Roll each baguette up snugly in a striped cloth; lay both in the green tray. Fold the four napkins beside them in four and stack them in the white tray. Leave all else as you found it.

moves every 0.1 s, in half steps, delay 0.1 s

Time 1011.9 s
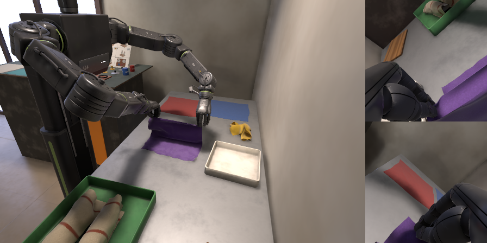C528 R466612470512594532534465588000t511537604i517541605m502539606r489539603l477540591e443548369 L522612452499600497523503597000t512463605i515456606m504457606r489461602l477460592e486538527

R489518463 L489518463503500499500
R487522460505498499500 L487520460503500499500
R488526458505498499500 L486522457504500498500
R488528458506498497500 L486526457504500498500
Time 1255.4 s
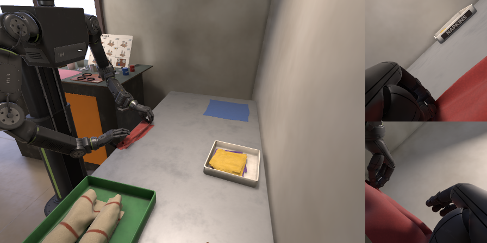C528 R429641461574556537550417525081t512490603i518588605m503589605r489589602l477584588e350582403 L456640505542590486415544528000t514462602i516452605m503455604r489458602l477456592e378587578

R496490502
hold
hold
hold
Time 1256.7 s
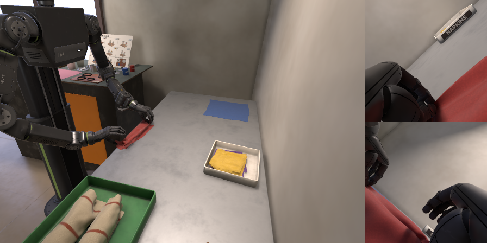C528 R426638462577559525556419518055t512506605i518574606m503573605r489571602l477572592e342582405 L456640506542590486415544528000t513462602i516452605m503454604r489458602l477456592e378587578

Rt500505500r500498500l500498500
Rt500498500i500499500r500501500l500502500
Rm500499500
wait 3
R497500501500502500500t500505500i500495500m500495500r500495500l500495500
hold
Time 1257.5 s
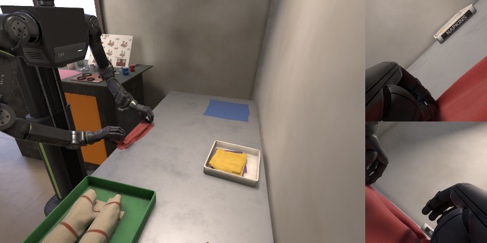C528 R426638462577559524557419517050t513508605i518571605m503571605r489571602l477573592e341583405 L456640505542590486415544528000t514462602i516452605m503455604r489458602l477456592e378587578

R495502501500506500500i500495500m500495500r500495500l500496500
R493504500500506500500t500504500i500495500m500495500r500495500l500496500
R491506499500508500500t500504500i500495500m500495500r500495500l500495500
R489506498499508502500t500504500i500495500m500495500r500495500
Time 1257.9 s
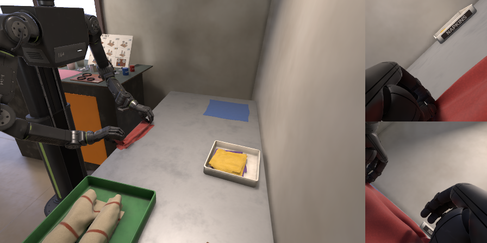C528 R425639462577559522557419516039t513513605i518564605m503564605r489564602l477567592e340583406 L456640505542590486415544528000t514462602i516452605m503455604r489458602l477456592e378587578

R489508498499510502500t500504500i500495500m500495500r500495500l500495500
R489506498499510502500t500505500i500495500m500495500r500495500l500495500
R489508498499510502500t500505500i500494500m500495500r500495500l500495500
R489506498499510502500t500505500i500494500m500495500r500495500l500495500
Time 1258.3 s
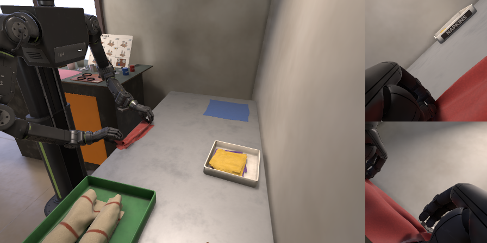C528 R424640462578560518558420513027t513518605i517558605m503558605r489558602l477561592e339584408 L456640505542590486415544528000t514462602i516452605m503455604r489458602l477456592e378587578

R491506499499510502500t500505500i500494500m500495500r500495500l500495500
R491506499499510502500t500505500i500494500m500495500r500495500l500495500
R491506499501508503500t500505500i500494500m500495500r500495500l500494500
R492506498501508503500t500505500i500494500m500495500r500495500l500495500
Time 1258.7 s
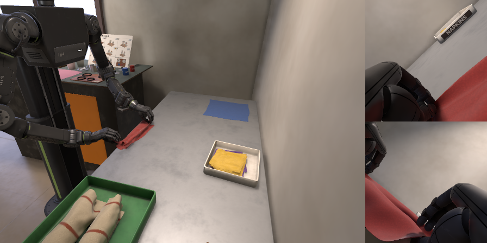C528 R422641461578561513560421510014t513524605i517551606m503552605r489552602l477554592e337585410 L456640506542590486415544528000t514462602i516452605m503455604r489458602l477456592e378587578

R492504498500506500500t500505500i500494500m500494500r500495500l500494500
R494504499500506500500t500506500i500494499m500494500r500495500l500494500
Rt500506500i500493498m500494500r500495500l500494500
Rt500506500m500494500r500495500l501494500
